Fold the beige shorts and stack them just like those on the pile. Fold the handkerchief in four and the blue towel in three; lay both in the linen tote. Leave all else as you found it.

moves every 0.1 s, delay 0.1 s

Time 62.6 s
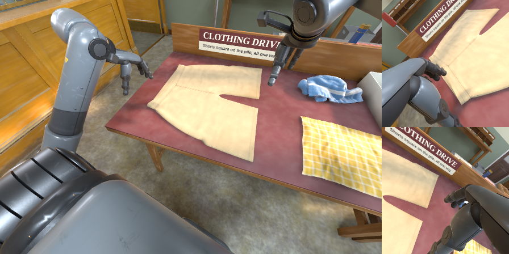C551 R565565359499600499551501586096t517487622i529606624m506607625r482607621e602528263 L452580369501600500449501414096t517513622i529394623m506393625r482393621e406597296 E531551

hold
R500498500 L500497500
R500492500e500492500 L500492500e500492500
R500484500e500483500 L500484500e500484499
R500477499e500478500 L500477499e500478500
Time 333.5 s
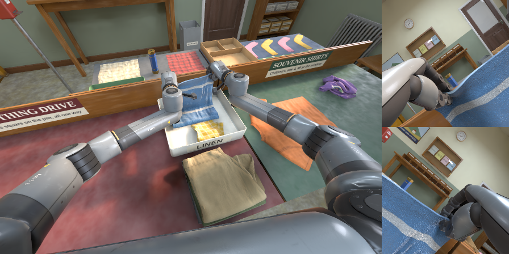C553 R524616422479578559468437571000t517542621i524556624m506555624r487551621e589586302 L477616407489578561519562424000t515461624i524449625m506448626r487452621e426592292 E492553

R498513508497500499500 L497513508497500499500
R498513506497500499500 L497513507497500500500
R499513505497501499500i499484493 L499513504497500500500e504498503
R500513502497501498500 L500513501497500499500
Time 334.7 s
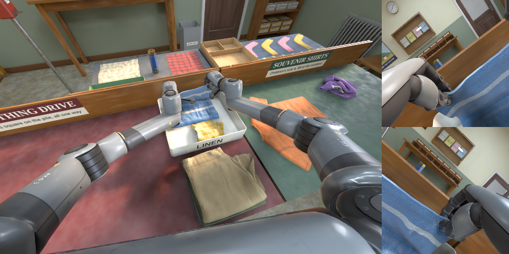C553 R524633423484587547465450579000t517542621i524556624m506555624r487551621e584583307 L476633408493587549520549415000t515461624i524449625m506448626r487452621e431593292 E492553

R503510491497500499500 L502511491497500500500
R504510490497500499500 L503510490497500499500
R503510489497500499500 L503509489496500499500
R503510488497500498500 L503510488496500500500
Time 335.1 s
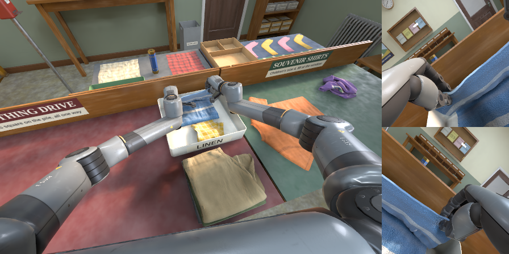C553 R525638419486589543465454582000t517542621i524556624m506555624r487551621e586581307 L478638404494589545521545413000t515461624i524449625m506448626r487452621e431595290 E492553

R504509488497500498500 L503510488497500499500
R504510489497500499500 L503510488497500499500e496503497
R504510489496500499500 L503510488497500499500
R504511489 L503510489497500500500
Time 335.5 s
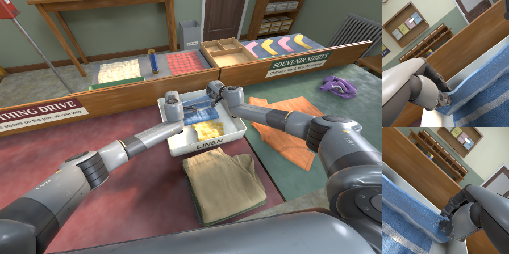C553 R527643414487591539464459584000t517542621i524556624m506555624r487551621e589580306 L479643399495591540521540411000t515461624i524449625m506448626r487452621e429597288 E492553

R503510489497500499500 L504511488497500500500
R504511488497500499500 L504511488497500499500
R505510488497500498500 L504511488497501499500
R504511487497500498500 L504511488497501500500
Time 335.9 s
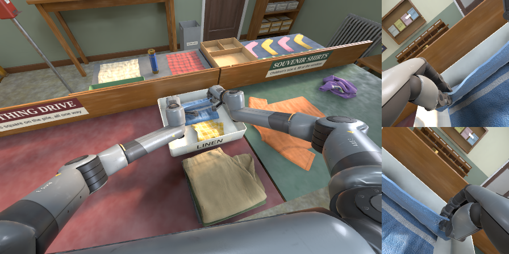C553 R528647409489593535464463586000t517542621i524556624m506555624r487551621e591579304 L481648394495593536522536409000t515461624i524449625m506448626r487452621e429599286 E492553

R503511488497500499500 L503510488497500500500
R503511489497500499500 L503510488497500499500
R504509490498500499500 L503509489497500499500
R503507491498500499500 L503507491497500499500
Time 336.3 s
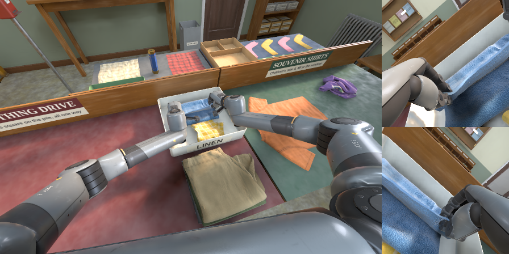C553 R530652404491595531463468587000t517542621i524556624m506555624r487551621e594579303 L482652389496595532521532408000t515461624i524449625m506448626r487452621e429601284 E492553

R503507492498500499500 L503507491
R502507492498500499500 L502507492498500500500
R502507492497500499500 L502507492497500500500
R503506493 L502505493
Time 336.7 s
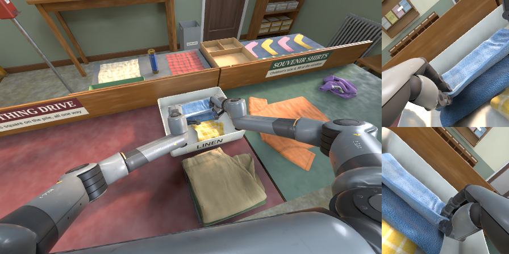C553 R531655400492596528462471588000t517542621i524556624m506555624r487551621e595579302 L484656385497596529522529407000t515461624i524449625m506448626r487452621e429603282 E492553

R502504495498500499500 L502505494498500499500
R501503497
hold
hold
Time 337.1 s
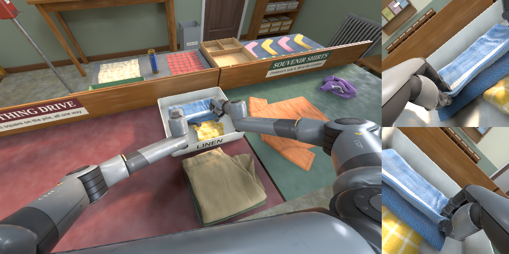C553 R532657397493596525462474589000t517542621i524556624m506555624r487551621e596578302 L485658382498596526522526406000t515461624i524449625m506448626r487452621e429604281 E492553

hold
R500499499t503522490i499485494m500493497 L500500499t506467484i498518491m500510494r500499500
R501499498t501510496i499493497m500498499r500504500 L500500498t504479492i499511495m500506496r500498500e497498501
R501500498t500494501i500503500m500505500r499507500 L500500497t502498498i500495500m500496498r499491500
R500500498t500492502i500504501m500505501r499507500 L500499498t502500499i500499499m500500499r500495500
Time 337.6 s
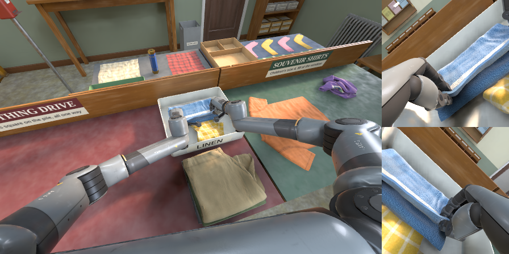C553 R532658397493596525462474589000t517542621i524556624m506555624r487552621e596578302 L485658382498597526522526406000t515460624i524448625m506447625r487451621e428603282 E492553

R500499497t500485503i501509501m500510501r499507499 L501499498t502506499i501493499m500495499r499493500
R501499497t500491502i500505501m500504501r500505500 L501499497t502504500i500497499m500498500r500497500
R501499497t500491500i501507500m500507500r499509500 L501499496t501509500i501491499m500492500r499492500
R501500496t500499500i500500499m500501500r500504500 L501499496t500504500i500496500m500497500r500496500
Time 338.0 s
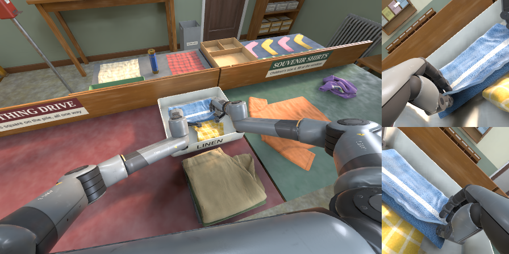C553 R532657396493596525462474589018t517530624i525564625m506564625r486561621e597578301 L485658381498597526522526406006t517464623i524442624m506442624r487443621e428603281 E492553

R502499495t500495500i500505500m500505500r499507500 L502499495499500500500t499507500i501493500m500493500r499492500
R502499493499500500500t500495500i500505500m500505500r500505500e504492501 L502499494t500509500i501491501m500491500r499491500
R502498491498500499500e505490501 L502498492499500500500t500508500r499491500
R503497491r500502500e506492499 L503497491498500500500m500495500
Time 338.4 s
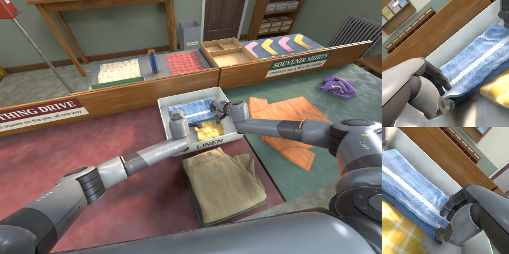C553 R533657394493597525462474589028t517525624i525568625m506569625r485569621e598576301 L486657379498597525522525406022t517472623i525434624m506434624r486434621e427604280 E492553

R503496491498500500500 L503496491i500499500
R502495491t500499500i500501500m500501500r500502500 L503495491499500499500t500502500i500499500m500498500r500498500
R502493492499500499500 L502493492
R502490493t500498500i500502500m500502500r500502500 L502490493499500500500t500502500i500498500m500498500r500498500
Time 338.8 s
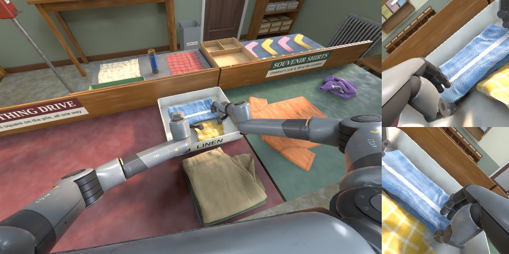C553 R534655390494597523462477590032t517523624i526571625m506571625r485571621e601573300 L487655375499597523522523405032t517477623i526429625m506429624r485429621e426605279 E492553

R502485494i500502500 L502486494
R502482494t500498500i500502500m500502500r500502500 L502482494t500503500i500497500m500498500r500498500
R502480494t500498500i500502500m500502500 L502480494m500498500e494496502
R502480494t500498500i500502500m500502500r500502500 L502479495t500503500i500498500m500497500r500498500
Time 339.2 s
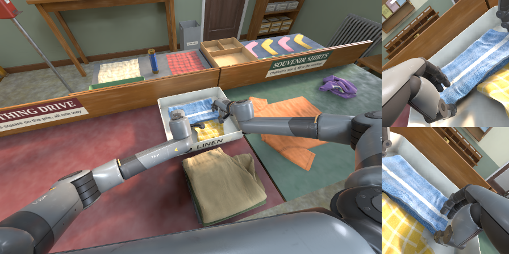C553 R535649387495597522462477590036t517521624i526573625m506573625r485573621e604567299 L488650372499597523522522405036t517479623i526427625m506427624r485427621e424605278 E492553

R501478494501500501500t500497500i500502500m500502500r500502500 L502478495i500498500r500498500
R501478493i500502500r500502500 L502478494501500500500t500502500i500498500m500498500r500497500
R502477493t500497500i500503500m500502500r500502500 L502476493t500502500i500498500m500498500
R502475493501500500500i500502500m500502500r500502500 L502475493501500501500t500502500i500498500m500498500r500498500
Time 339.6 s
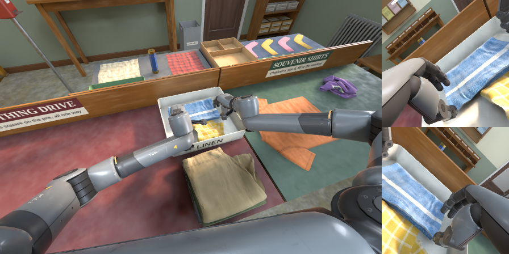C553 R536640384494597523462476589041t517518624i526575625m506576625r485576621e608561296 L489640370499597523522523405042t517482623i526424625m506424625r485424621e422604279 E492553

R502475494t500497500i500503500m500503500r500503500 L502475493501500501500t500503500i500498500m500498500r500498500
R502476494501500500500t500498500e506481494 L502476494501500500500i500498500m500498500r500498500e497495503
R502477494501500501500t500497500i500503500m500503500r500503500 L502478495501500500500t500503500i500497500m500497500r500497500e497495504
R501481495 L501481495m500498500e499496503
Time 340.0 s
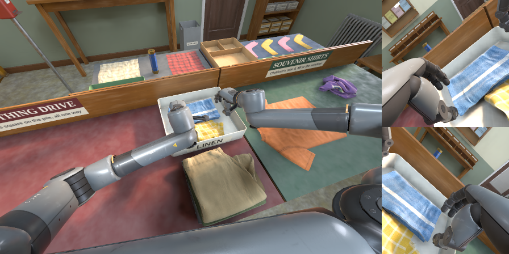C553 R537630382494597525462475589047t517515624i526579625m506578625r485579621e611554294 L489630367498597525522525406047t517485623i526422625m506421625r485421621e421602280 E492553

R501489497 L501489497e500498502
hold
L500500500
hold
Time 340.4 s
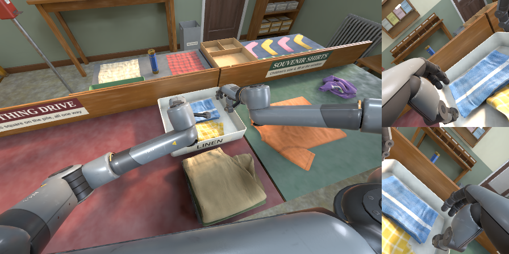C553 R537624380493597525462474589051t517513624i527580625m506580625r484580621e613550292 L490625365498597526522525406051t517487623i527420625m506420625r484419621e421602281 E492553

R500501499 L499500499t500502500i500498500m500498500r500498500
R503508498497501497500 L493498496t500503500i500497500m500497500r500497500
R506516497493501494500 L487496493i500498500m500498500r500498500
R507520497491501493500 L483494492499501500500t500504500i500496500m500496500r500496500
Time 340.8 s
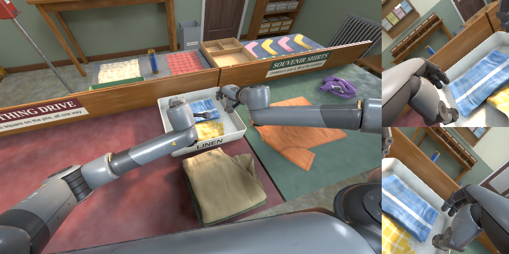C553 R538626380495597523463477590051t517513624i527580625m506580625r484580621e612550292 L489624365498597525522525406054t517488623i527418625m506418625r484418621e420602280 E492553

R508523497491502493500 L481494491t500502500i500498500m500498500r500498500
R510525497491502492500 L480494490499501501500t500505500i500495500m500495500r500495500
R510525496491502493500 L480493489498500501500t500502500i500498500m500498500r500498500
R510524496491502493500 L480493489t500506500i501495500m500494500r500495500e482497490
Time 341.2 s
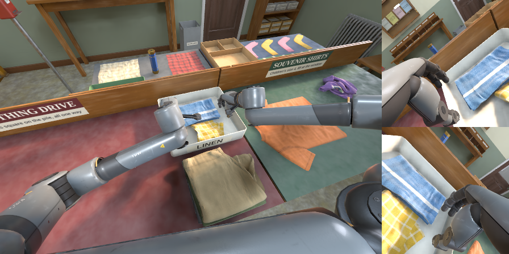C553 R542636378506599510463493593051t517513624i527580625m506580625r484581621e609550297 L481622361498597524520524405061t516492623i527415625m506414625r484414621e413602276 E492553

R508524496491502493500 L479493489499501500500t500502500i500498500m500498500r500498500e480495489
R505522498491502493500 L477493489499501500500t500506500i501494500m500494500r499494500
R503520499492502493500 L477493488498501500500t500502500i500498500m500498500r500498500
R502517500495501495500e488504512 L477493488t500507500i501494500m500494500r499494500
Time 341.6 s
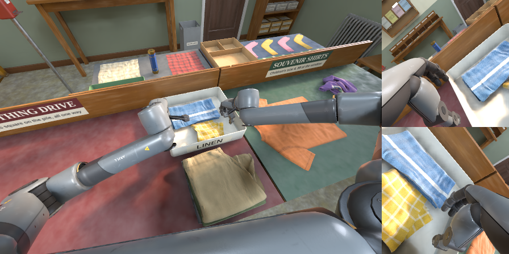C553 R546647376516599495466510593051t517513624i527580625m506580625r484581621e604551302 L471619356498597523519523405070t516496623i528410625m506410625r484410621e405600270 E492553

R501516500e493504506 L478493488499501501500t500503500i500498500m500498500r500498500
R501513500 L478493488499501501500t501506500i501494500m500494500r499494500
R501513500 L478492488498500500500t501502500i500497500m500497500r500497500
R500513500 L479493489498500500500t500506500i501494500m500494500r499494500
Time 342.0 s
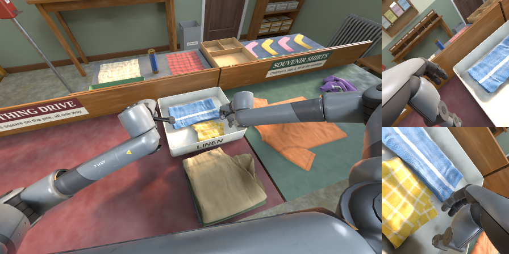C553 R547653376520597491467516593051t517513624i527580625m506580625r484581621e601553305 L462616351498598521518521404082t516502623i528404625m506405625r483404621e397598263 E492553

R500512500 L480494490t500503500i500498500m500497500r500497500
R500511500 L480494490499501501500t500505499i500495499m500494500r499494500
R501511499 L481494490498501501500i500498500m500497500r500497499e485489486
R500509499 L483494491t500505499i501495499m500494500r499495499e486489487
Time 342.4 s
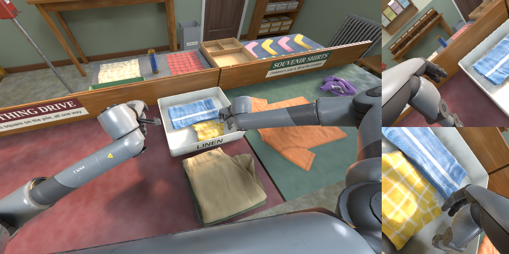C553 R547659376520597491467516593051t517513624i527580625m506580625r484581621e600557305 L452613346497598519517519403093t517508623i529399625m506399625r483398622e390595256 E492553

R501508500 L486495492499501500500
R501505500 L491497495r500497500
R500502500
hold
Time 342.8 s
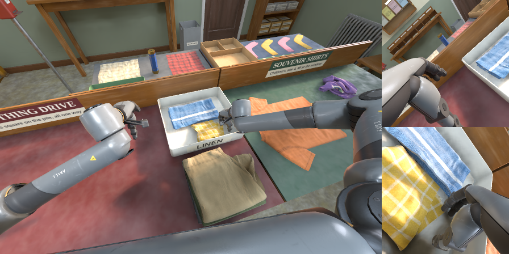C553 R547662376520598491467515593051t517513624i527580625m506580625r484581621e599559306 L446611343498598517516518403096t517513622i529396624m506393625r482393621e386591251 E492553

hold
R500501500
hold
R500502500
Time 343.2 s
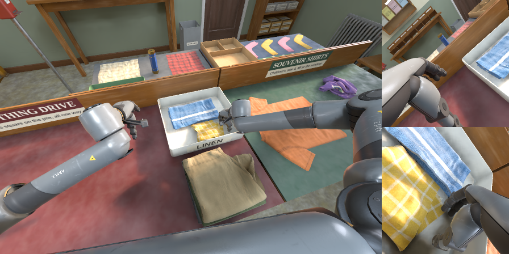C553 R547663376520598491467515593051t517513624i527580625m506580625r484581621e599559306 L446611343497598517516517403096t517512622i529396624m506393625r482393621e386591251 E492553

hold
R499501500
R499500501
R498500501
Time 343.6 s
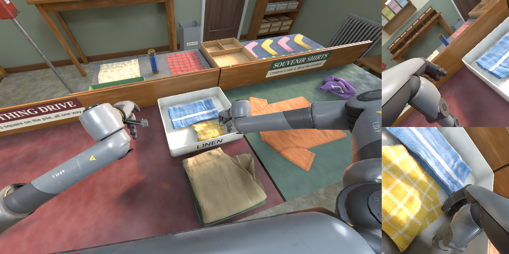C553 R547663376520598491467515593051t517513624i527580625m506580625r484581621e599560306 L446611343497598517516517403096t517512622i529396624m506393625r482393621e386591251 E492553

R497500502
R496499503
R495499503
R494500503
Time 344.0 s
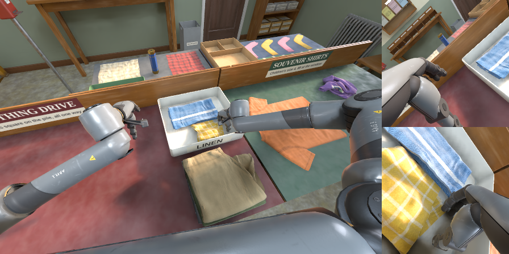C553 R546663377520598491467515593051t517513624i527580625m506580625r484581621e598560307 L446611343497598517516517403096t517513622i529396624m506393625r482393621e386591251 E492553

R494500503
R494500503
R495500504
R495500504
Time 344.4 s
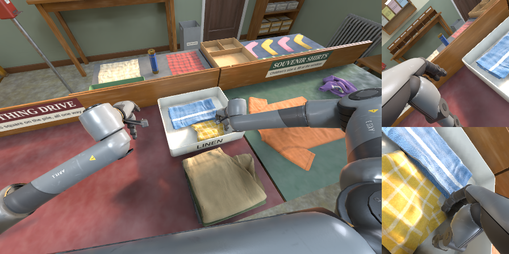C553 R543663378520598491467515593051t517513624i527580625m506580625r484581621e596561308 L446611343497598517516517403096t517513622i529396624m506393625r482393621e386591251 E492553

R494499503
R495499502
R497500502
R498500502
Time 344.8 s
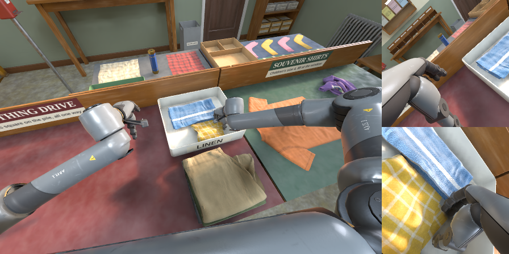C553 R541663379520598491467516593051t517513624i527580625m506580625r484581621e594561309 L446611343497598517516517403096t517513622i529396624m506393625r482393621e386591251 E492553

hold
hold
hold
R502497498
R505495496
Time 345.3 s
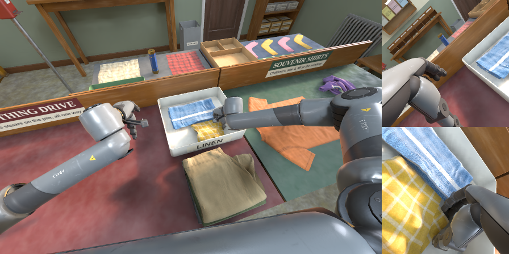C553 R541663380520598491467515593051t517513624i527580625m506580625r484581621e594562310 L446611343497598517516517403096t517513622i529396624m506393625r482393621e386591251 E492553

R506494496
R507495496
R508498497
R509501497
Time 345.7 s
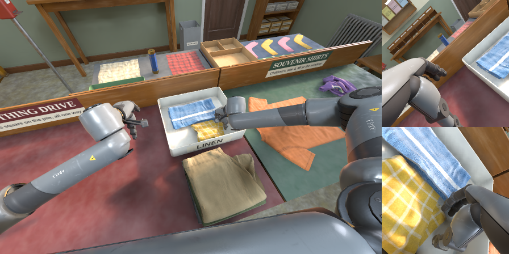C553 R543661378520598491467515593051t517513624i527580625m506580625r484581621e596560308 L446611343497598517516517403096t517513622i529396624m506393625r482393621e386591251 E492553

R507502497
R506503498
R504503499
R501504500e498499502
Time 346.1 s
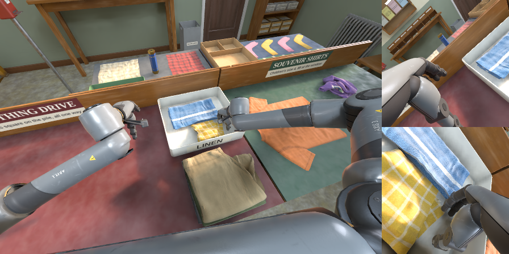C553 R546662377520598491467515593051t517513624i527580625m506580625r484581621e598560306 L446611343497598517516517403096t517513622i529396624m506393625r482393621e386591251 E492553

R500504500
R500504500
R500503500
R500503500
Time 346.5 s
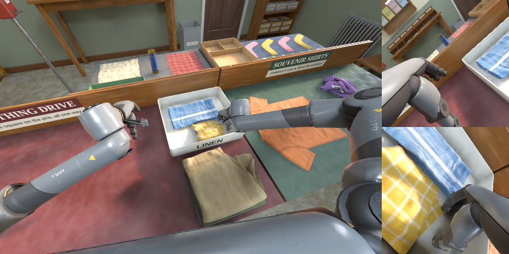C553 R547663377520598491467515593051t517513624i527580625m506580625r484581621e598560307 L446611343497598517516517403096t517513622i529396624m506393625r482393621e386591251 E492553

R499503499
R499502500
R498502500
R497502501
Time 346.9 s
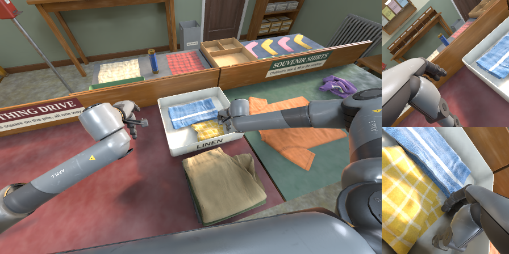C553 R546663378520598492467515593051t517513624i527579625m506580625r484581621e597560307 L446610343497598517516518403096t517513622i529396624m506393625r482393621e386591252 E492553

R495502501i500502500
R495502501i500503500
R495502502
R494502502i500504500
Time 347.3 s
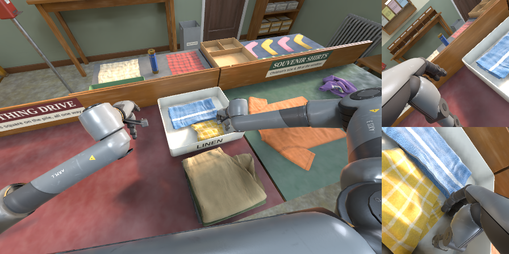C553 R545663378520598491467515593050t517513624i526579624m506580625r484581621e596560308 L446610343497598517516517403096t517513622i529396624m506393625r482393621e386591252 E492553

R494502502
R494501502
R494501502i500504501
R495501503
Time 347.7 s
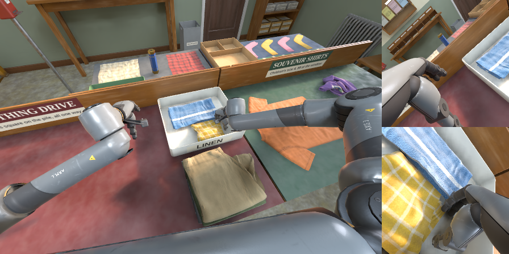C553 R542663379520598491467515593051t517513624i527580624m506580625r484581621e595561309 L446610343497598517516518403096t517513622i529396624m506393625r482393621e386591251 E492553

R496502502
R496502502
hold
hold
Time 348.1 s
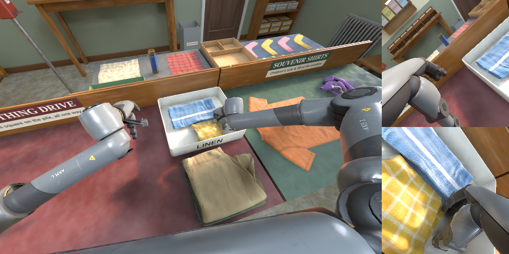C553 R541663380520598492467515593051t517513624i527580625m506580625r484581621e594562310 L446610343497598517516518403096t517513622i529396624m506393625r482393621e386591252 E492553

hold
R500498499i500504500
R500493499
R501489500i500500499
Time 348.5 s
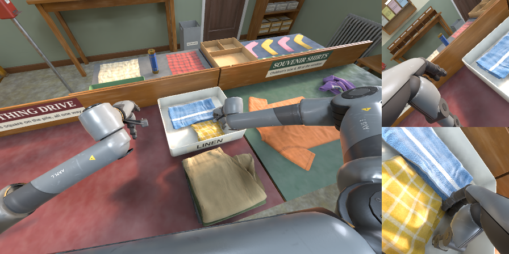C553 R540662380520598491467515593052t517513624i527583625m506580625r484581621e594561310 L446610343497598517516517403096t517513622i529396624m506393625r482393621e386591251 E492553

R501487500i500498500
R502485499i500497500
R502484499
R502481499501501502500
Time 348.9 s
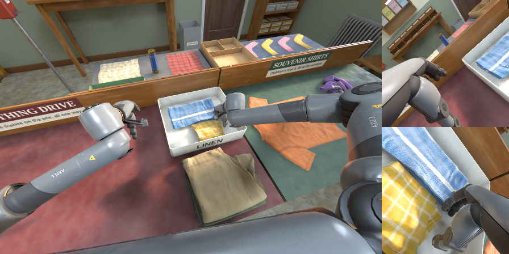C553 R541657380520598491467515593052t517513624i527581625m506580625r484581621e596558309 L446610343497598517516517403096t517513622i529396624m506393625r482393621e386591251 E492553

R503477498502501504500e511485493
R504473496503501504500
R504470495503501504500
R504469495502502504500
